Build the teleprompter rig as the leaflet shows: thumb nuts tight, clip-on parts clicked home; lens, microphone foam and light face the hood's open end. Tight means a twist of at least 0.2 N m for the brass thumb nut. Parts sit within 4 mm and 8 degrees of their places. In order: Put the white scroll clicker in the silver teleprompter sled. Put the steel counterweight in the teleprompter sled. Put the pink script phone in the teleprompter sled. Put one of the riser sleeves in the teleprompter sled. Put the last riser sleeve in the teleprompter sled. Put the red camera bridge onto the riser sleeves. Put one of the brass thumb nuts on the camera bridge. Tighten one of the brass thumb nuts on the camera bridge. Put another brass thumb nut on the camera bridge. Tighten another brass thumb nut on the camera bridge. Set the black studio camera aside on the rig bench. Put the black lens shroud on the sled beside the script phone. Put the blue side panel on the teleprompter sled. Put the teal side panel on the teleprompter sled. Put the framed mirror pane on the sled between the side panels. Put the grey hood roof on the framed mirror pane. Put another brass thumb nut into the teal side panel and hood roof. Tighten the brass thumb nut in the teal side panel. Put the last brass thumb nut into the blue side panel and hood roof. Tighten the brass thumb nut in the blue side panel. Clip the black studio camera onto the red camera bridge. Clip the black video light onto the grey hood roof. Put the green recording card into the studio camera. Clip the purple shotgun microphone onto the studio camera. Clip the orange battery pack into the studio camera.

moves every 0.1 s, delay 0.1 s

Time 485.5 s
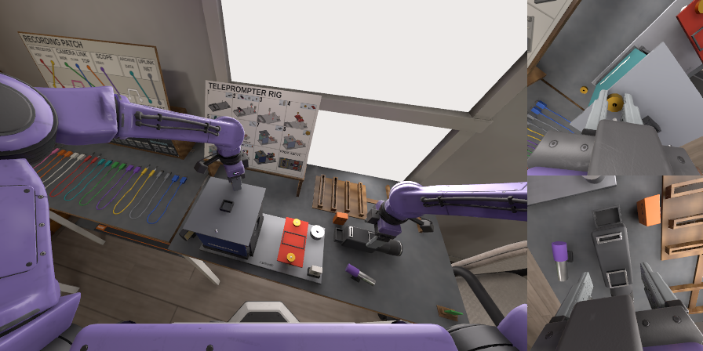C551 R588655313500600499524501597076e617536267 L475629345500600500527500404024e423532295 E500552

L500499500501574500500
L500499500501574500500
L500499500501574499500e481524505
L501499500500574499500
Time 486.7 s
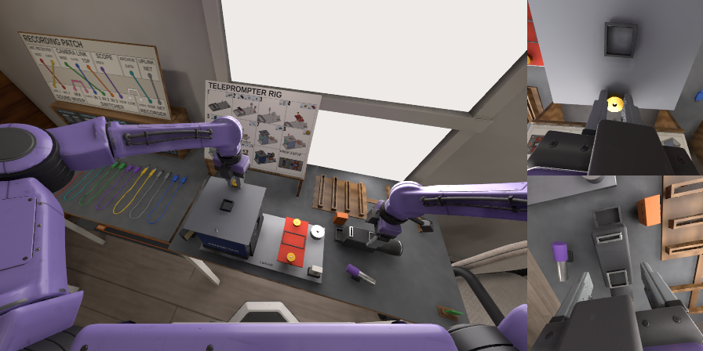C551 R588654314500600499524501597076e617536267 L475629345500600501407500537024e408552299 E500552

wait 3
L500498500
hold
hold
L500498499500500500513
hold
hold
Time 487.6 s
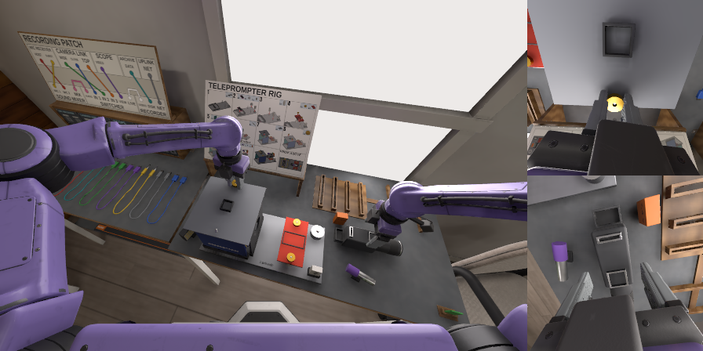C551 R588654314500600499524501597076e617536267 L475629345500600501407500537026e408552299 E500552

hold
L500500500500488500500
L500500500499466500500
L500500500499445500500e508484498
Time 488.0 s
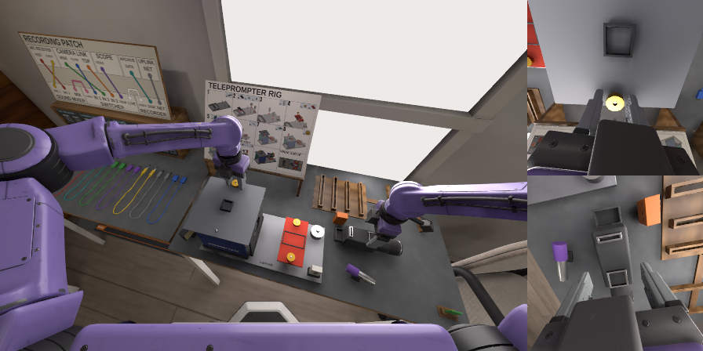C551 R588654314500600499524501597076e617536267 L475629345500600501406500535037e408551299 E500552

L500500500500432500500
L500500500500427500500
L500500500500426500500e513477496
L500500500500425500500
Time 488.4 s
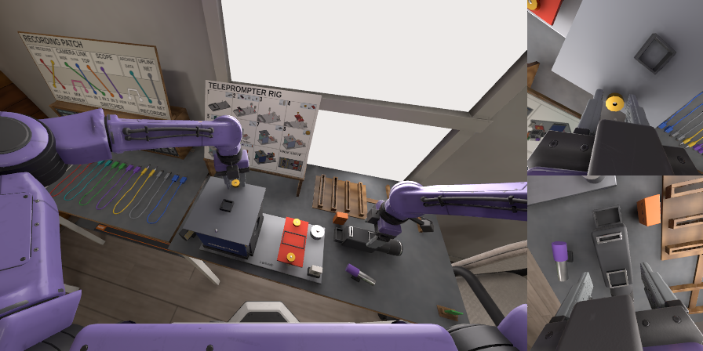C551 R588654314500600499524501597076e617536267 L475629345500600500405500470037e411545298 E500552

L500500500500425500500
L500499500500425500500e518477494
L500499500499426500500
L500499500499426500500
